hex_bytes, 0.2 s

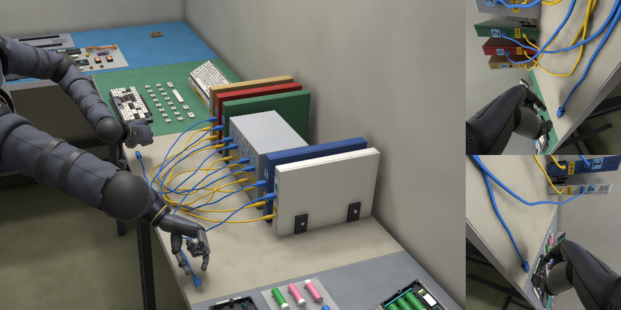R -79 933 1077, 25 65 -72, 95 0 33, 11, tips 16 28 124, 15 66 125, 6 43 74, -10 40 66, -22 39 60. L -297 934 1664, -27 66 70, -93 0 -36, 11, tips 15 -29 125, 15 -65 126, 6 -44 74, -10 -40 66, -21 -39 59. Base. Camera 983, 0 50 86, 100 -1 0

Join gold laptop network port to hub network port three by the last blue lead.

84E80B8377F98147DEE178008008008008008008008008008008008008008008008467F883F8377ED815E3B800800800800800800800800800800800800800800800800800800
